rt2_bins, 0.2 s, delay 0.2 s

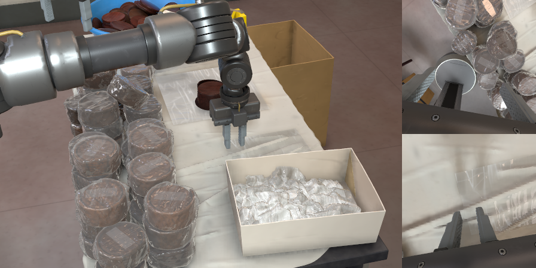R 583 -422 785, 3 3 -100, 74 -68 0, 25. L 454 -57 1079, 0 0 -100, 0 -100 0, 110. Camera -423 -1016 1617, 68 47 -57, 54 -84 -4

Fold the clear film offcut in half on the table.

0 128 128 119 127 129 127 197 128 128 128 128 128 128 0
